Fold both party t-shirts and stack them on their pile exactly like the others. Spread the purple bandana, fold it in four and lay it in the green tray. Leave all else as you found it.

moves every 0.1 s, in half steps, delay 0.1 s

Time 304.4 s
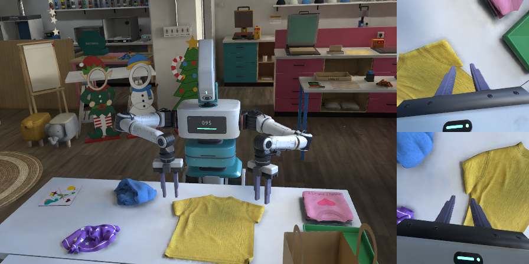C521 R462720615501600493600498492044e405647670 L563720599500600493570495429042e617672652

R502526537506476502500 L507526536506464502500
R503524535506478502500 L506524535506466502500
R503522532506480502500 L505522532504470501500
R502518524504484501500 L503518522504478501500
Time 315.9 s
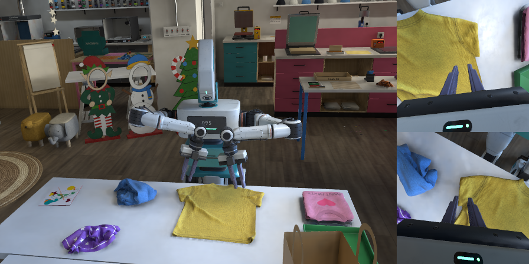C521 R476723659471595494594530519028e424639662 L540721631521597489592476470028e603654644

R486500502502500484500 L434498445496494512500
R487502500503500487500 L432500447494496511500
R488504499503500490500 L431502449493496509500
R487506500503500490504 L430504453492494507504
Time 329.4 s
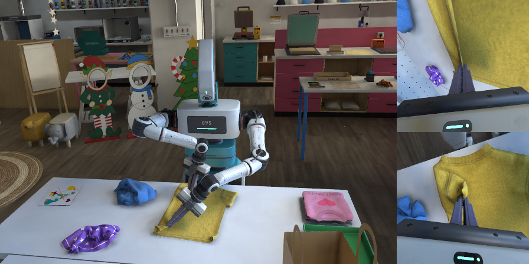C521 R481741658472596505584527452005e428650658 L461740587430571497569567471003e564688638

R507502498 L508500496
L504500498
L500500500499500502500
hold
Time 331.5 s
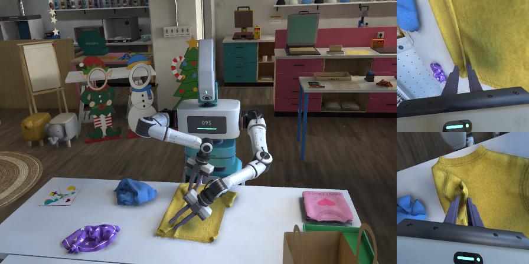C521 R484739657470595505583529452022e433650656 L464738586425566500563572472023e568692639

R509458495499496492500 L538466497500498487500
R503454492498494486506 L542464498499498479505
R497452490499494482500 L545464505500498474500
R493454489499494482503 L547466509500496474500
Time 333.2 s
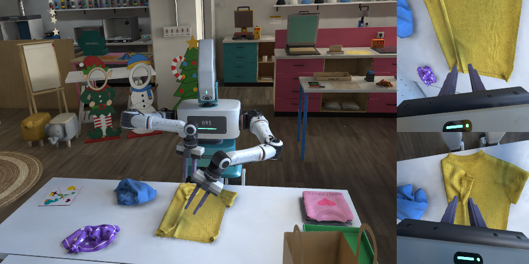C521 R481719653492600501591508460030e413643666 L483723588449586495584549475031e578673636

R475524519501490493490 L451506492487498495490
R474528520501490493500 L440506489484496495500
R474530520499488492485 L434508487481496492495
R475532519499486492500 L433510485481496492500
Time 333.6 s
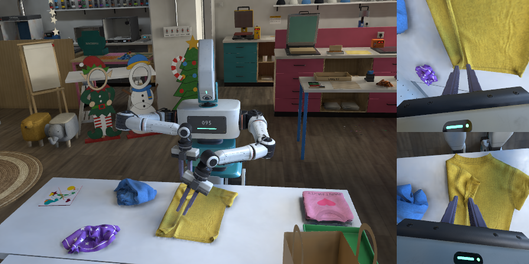C521 R476724657496600501594504466030e405646670 L472724587452586486586543471021e569672635

R479534517499486492493 L431512487479498494494
R485532513499490492500 L434514487482498496500
R487528510499492494500 L433516488487500500500
R488526509499494494500 L433520488490500503500
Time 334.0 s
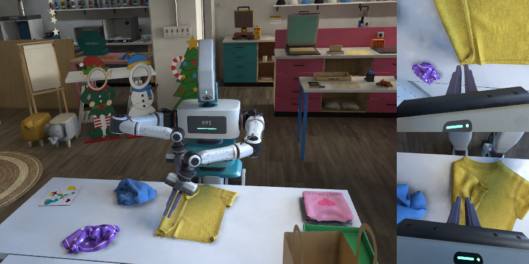C521 R471731660503600499597497475013e396652675 L457727584456586473588534467009e554670636

R491528505498494496500 L439526488492500504491
R495536503500494497500 L453534491493502505500
R498542503 L471542495493502505500
R500538500 L487538497
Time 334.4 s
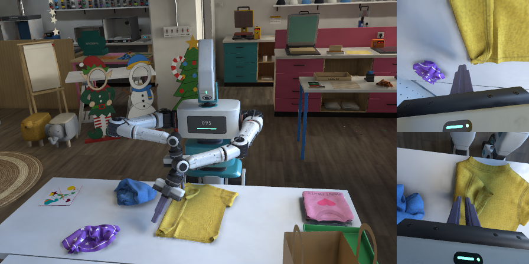C521 R469738662506600499598494480013e393657678 L444732582454583468587534464000e540674640

R500530500 L494526501
R500516500 L500514500
hold
hold
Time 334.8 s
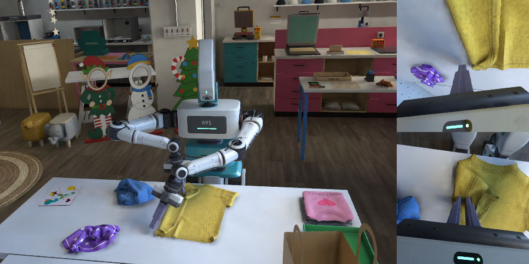C521 R469744662506600499598494481013e393661677 L442739582453582467586535463000e539677642

hold
hold
R500504500500500500529 L503500500
R506504499 L512500497499496494500
R512502497500500500540e511496489 L525502494499494489500
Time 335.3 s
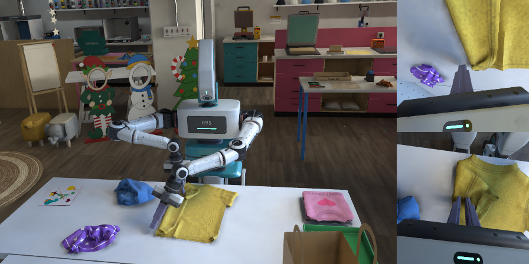C521 R469744662506600499598494481013e393661677 L443739582454582466587534464000e539677641

R517502498501500498540e515494487 L529502495500494487500
R517502498501500498540 L532502495498494486500
R516502500500500500533 L532502495498494486500
R516504500500500500531 L532502495498492486500
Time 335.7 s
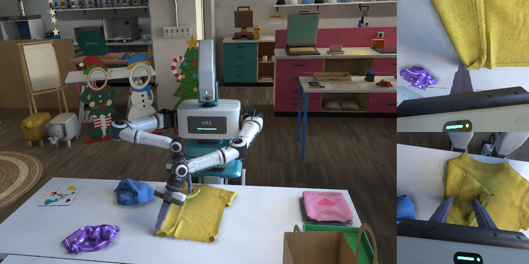C521 R473744661507600499598493481069e396659675 L450739580464586463591525468000e540675641

R518504499 L531502493498492486500
R520504498501500498516 L531502493498492483500
R522502497500500497500 L532502492498492483500
R518504499500500497514 L532502492498494486500
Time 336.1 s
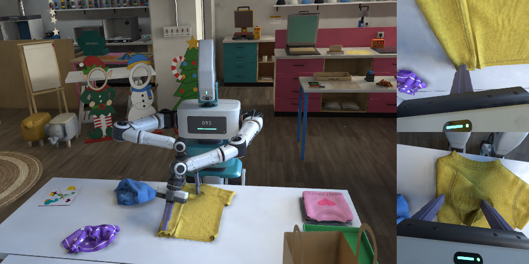C521 R477743661506600499598494481106e400659671 L457739579476588460595514473000e539673641

R520502498500500497500 L532502495498494486500
R517502498 L532500495498492486500
R518502496 L529500495498494486500
R517502498 L529502495499494489500
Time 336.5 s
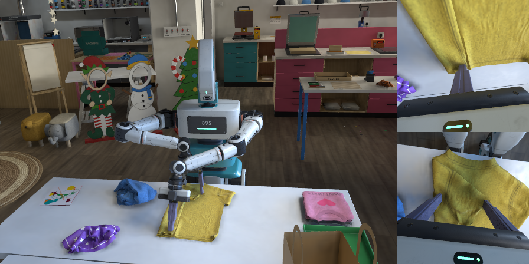C521 R480743660505600499598495481120e403659668 L464740577488590458597503478000e538671641

R513502500 L518502496499496492500
hold
hold
hold
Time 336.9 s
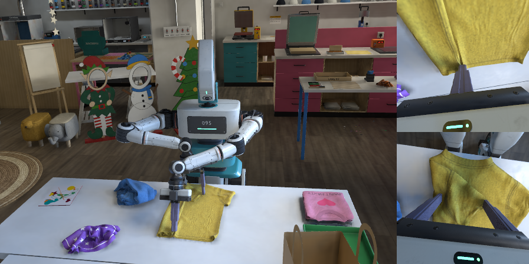C521 R482743660506600499598494481120e405660667 L467740577493590457598498480000e537671641

hold
hold
R497490500500500497496 L508488503502500501510
R493476502500500497490 L517472508503500500516
R489464501498500499488 L530460513506500499500
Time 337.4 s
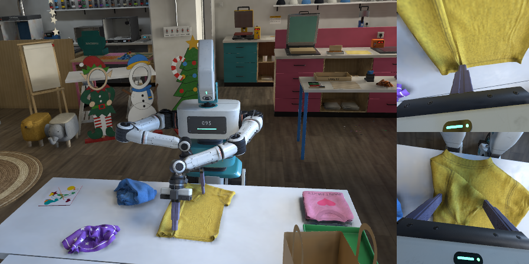C521 R482742660506600499598494481120e405659667 L468738577493590457598498480000e538670641

R486456499497500500479 L541456519508500499520
R483456489495500503500 L560462527510500497500
R484462482492500504491 L574470532511502499503
R483470474491498505500 L581476533511502499500
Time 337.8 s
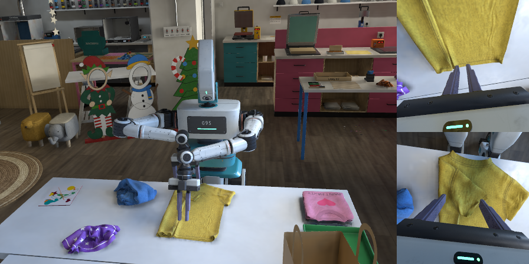C521 R478733659505600496598494481090e401654670 L479729582494592462598498480023e550664637

R482474468491498505492 L583482534510502497504
R481476462492498507500e495478506 L580486537510502497500
R481480460493500505491e498480506 L582488538512502497503
R482482455491500505500 L581490543512500497500
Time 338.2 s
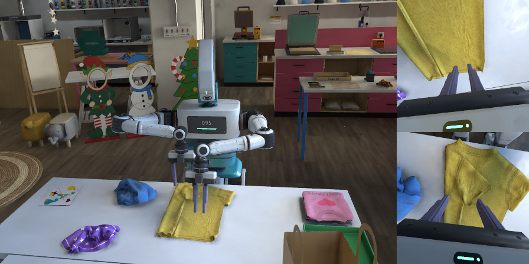C521 R474727651501599489598497483073e400650672 L497725590494595469597499478030e570661635

R480486451489498504488 L577492548512500497505
R479488446489498504500 L574494555512502497500
R481490437488500506496 L566498562512502497500
R491494427485500506500 L553502572514502498500
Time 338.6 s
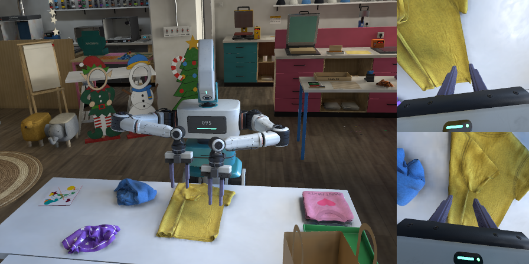C521 R470724640498598482599499484056e399648674 L514723601495597477597499477035e587660637

R506500418482500504497 L544504577514504498503
R524502414482500504500 L535506576514504498500
R535502416485500503497e549498467 L530508569514502498500e531498512
R543504419486500502500 L528508562511502499500
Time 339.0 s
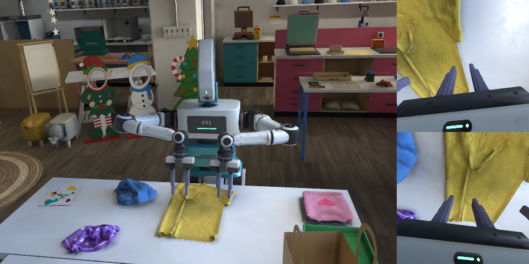C521 R472723622495595470599500484050e405649669 L523724617496599486597501474038e599660641

R549504421486500502497 L523508558510502500500
R552504424486498502500 L519508553511502499500
R555504426486498502500 L519510548511502499503
R557506428486500502500 L517510546510502500500
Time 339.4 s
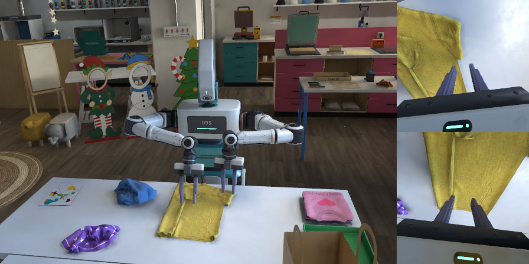C521 R482724604493592461599501484047e418650661 L528725629496600493596502473038e605661644

R558506429484500500495 L517510544510502500504
R558508429484500500500 L512512540510502500500
R559512432486500502500 L509514537507502501500
R561520436489502504500 L508520532505502504500
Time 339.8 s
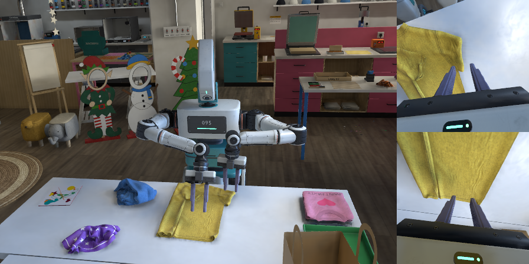C521 R495726588491587452599501484042e433653656 L531728639496600500596504472042e609662646

R560528440492502504500 L506528528503500505500
R555534449492502504500 L504530521502500504500
R548534459492502504500 L500528516502500504500
R539528470 L500524510
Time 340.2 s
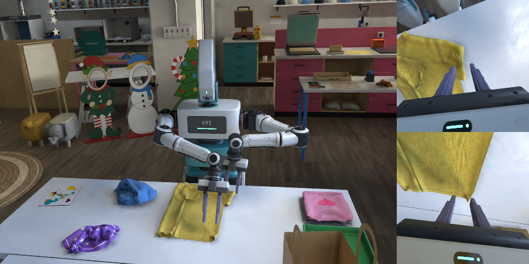C521 R506732576487584448598504482042e452660653 L533734644493600502595508471042e612666648

R529522479496500502500 L499518507500500503500
R514512488 L498508503
hold
hold
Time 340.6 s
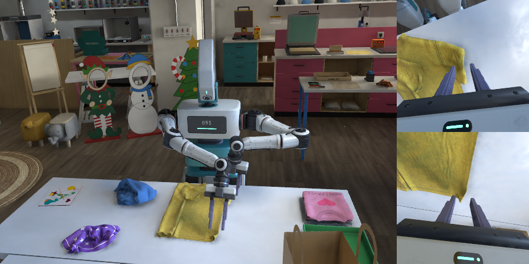C521 R511736572485583446598505481042e464665654 L532737645491600502595509471042e613668649

R502500501
hold
hold
R497514500 L500514500
R494528501 L497528500e497504498
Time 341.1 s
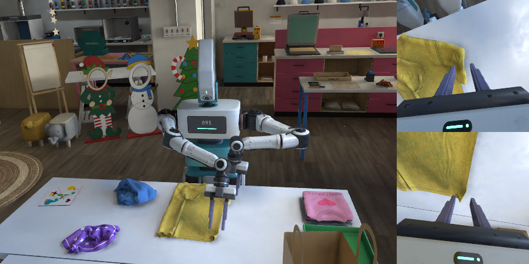C521 R512736572486583446598505482042e463665654 L532737645491600502595509471042e613668649

R494534501 L494534501e495508496
R494532501 L494530501
R497518500 L497520500
L500506500
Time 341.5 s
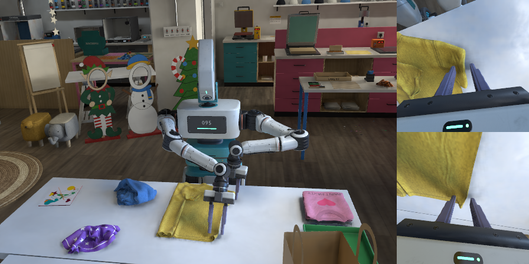C521 R510742572486583446598505481042e463669654 L531743646491600503595509471042e612670649

hold
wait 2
R498502499 L500502500
L500504500
L500506500
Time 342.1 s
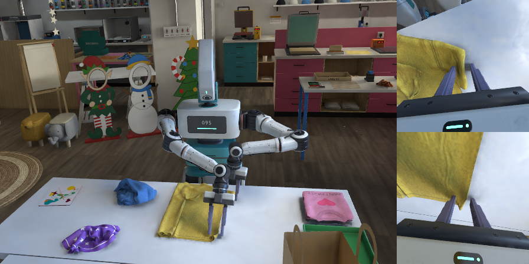C521 R510743572486583446598505482042e463669654 L531744646491600502595509471042e612671649

R500502500
R501504498 L500506500
hold
hold
R498504499500500500495 L499504502502500501495
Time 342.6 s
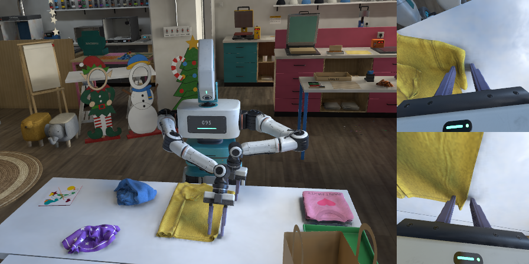C521 R510743572486583446598505481042e463669654 L531744646491600502595509471042e612671648

L497504500
R496504499500500500490 L496504502500500500490
R493504499 L494504501
R494504501501500498496 L496504502500500500495
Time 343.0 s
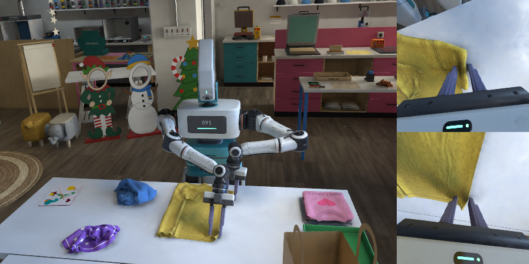C521 R510743572486583445598505482032e463669654 L531744646491600502595509471032e612671648

R494504501 L496504502
R496504499500500500494 L496504502500500500495
R494504501 L496504502
R496504502501500498495 L496506502501500498494
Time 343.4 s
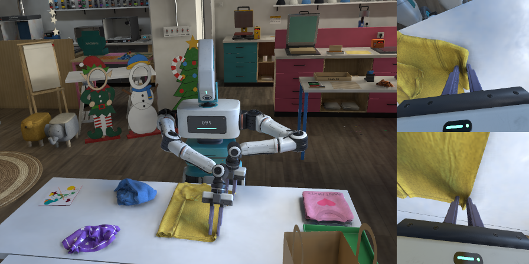C521 R509743572486582445598505482022e462669654 L530744646491600502595509471022e611671648

R494506501 L496506502
R496506499502500501495 L496504502500500500496
R494506501 L496504502
R494506501501500498494 L496506502501500498494
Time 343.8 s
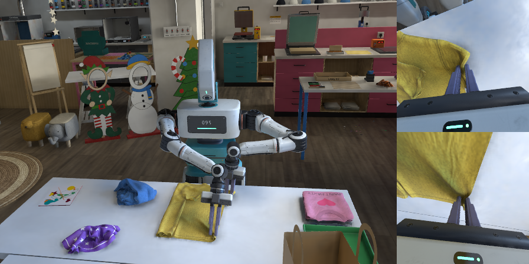C521 R508743572486583445598505482012e460669654 L529744646491600502595509471013e610671647

R492506501501500498494 L493504502501500498494
R492506501 L494506501
L497504500
L499504502
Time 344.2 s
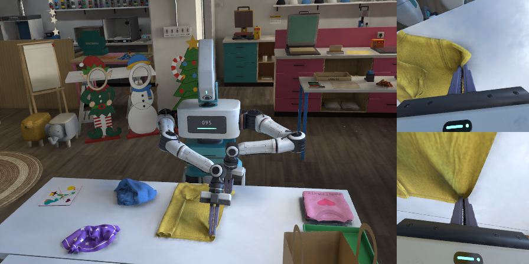C521 R506743572486583445598504482004e459668654 L528744647491600502595509471005e609671646

L499506502
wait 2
R497502500502500497500 L497498500501500498500
R496496499505498494500 L497488500501498496500
R494490501506494489500 L494476501498496493500
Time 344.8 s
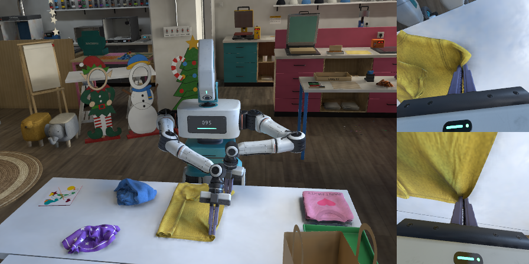C521 R506743572487583446598504482004e458668654 L527744647492600503595509472005e608671646

R494480501505492487500 L490466503497496490500
R492476501505490484500 L485460503497494490500
R489478501506490482500 L480458502497492490500
R486482502506492482500 L475460503499492492500
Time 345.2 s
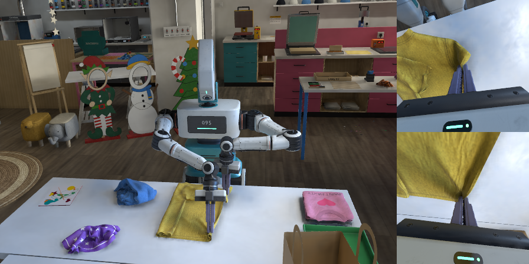C521 R505740572498586449599495488003e449666653 L525737647498600501597502475005e602667642

R486482502505492484500 L469464504501490493500
R483486502505492484500 L465468506499490494500
R480488502505492484500 L462474506499492494500
R476494504506492482500 L458482505499492494500
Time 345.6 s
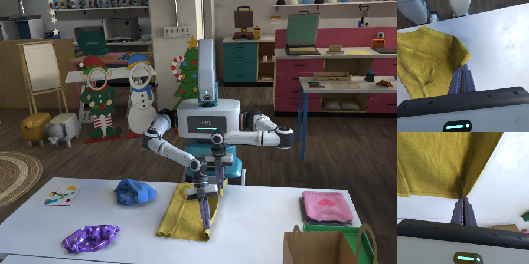C521 R502736573513587453598482493003e437666654 L519729648503600500598497482005e591662638

R475498503506492482500 L455488505498492493500
R475500503506492482500 L454492507498494493500
R476498504506492482500 L453496509498494496500
R476502504506494482500 L454502507498494496500
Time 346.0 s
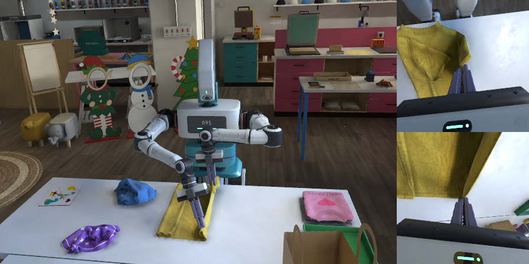C521 R496734574527586458595469498003e426668656 L509726650509600499599491488005e577659635

R478504503505494484500 L457508507499494494500
R478508503507494485500 L458516505499496494500
R479510504507496485500 L459524506498496496500
R482512504505496484500 L462530506497494495500
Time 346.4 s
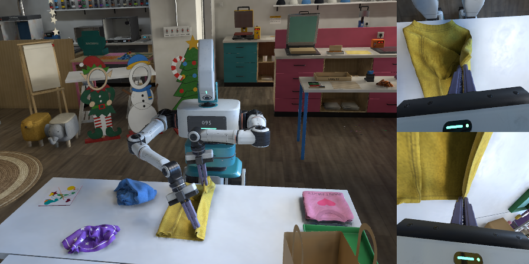C521 R491735574540584463590457501003e419673659 L499727651513599499599487492005e563659635

R483512502506494482500 L466532504497494495500
R484514500506494482500 L472532503498494496500
R490514503507496485500 L480532502498496496500
R493510502504498488500 L488526503498498496500
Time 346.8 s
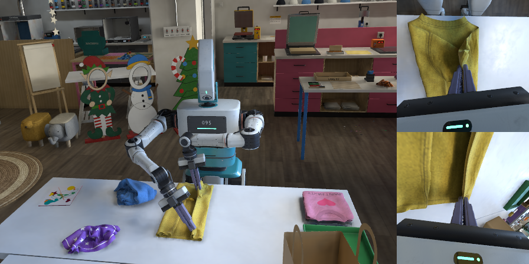C521 R487738575552579469584446502003e416679662 L492734652517598498598482497005e553662636

R494506501503498492500 L490518503500498497500
R497504500 L496510499
L500504500
hold
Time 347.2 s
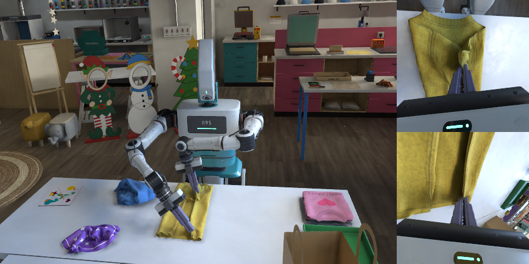C521 R486740575558577472580440502003e416682662 L489738653520598497598480498005e549664637

L500500500
hold
R497500500498500499500
R489500501501498493500 L494502501500500497500
R478502503503498487500 L489504501498500496500
